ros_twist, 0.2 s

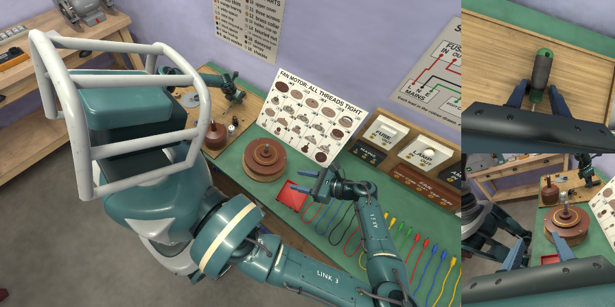R 372 -230 212, -17 85 -50, 98 19 -1, 55. L 663 315 27, 43 3 -90, 8 -100 0, 44. Base. Camera -10 -288 928, 36 37 -85, 67 -74 -3

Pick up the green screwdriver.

right_twist: {linear: {x: 0.000, y: 0.000, z: 0.000}, angular: {x: 0.00, y: 0.00, z: 0.00}}
right_gripper: {position: 0.055}
left_twist: {linear: {x: 0.001, y: 0.001, z: -0.002}, angular: {x: 0.00, y: 0.00, z: 0.00}}
left_gripper: {position: 0.044}
cmd_vel: {linear: {x: 0.000, y: 0.000}, angular: {z: 0.00}}
